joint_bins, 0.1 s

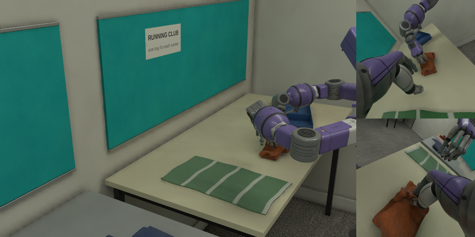R joints 117 24 -93 80 116 -59 -56, 522 29 49, 0 0 -100, -21 98 0, 3, tips 14 30 124, 21 49 125, 4 49 126, -12 47 122. L joints 110 71 -73 106 118 -57 -42, 499 207 148, 7 -18 -98, -36 91 -19, 45, tips 15 -17 124, 21 -76 126, 4 -77 125, -12 -77 122. Torso joints 345. Base. Camera -242 1672 823, 60 -72 -34, -77 -64 -2

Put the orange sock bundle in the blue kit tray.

136 129 131 129 132 122 133 0 128 128 128 128 128 128 128 128 128 128 128 128 128 128 128 128 128 128 128 118 128 128 128 128 128 128 128 128 128 128 128 128 127 128 128 128
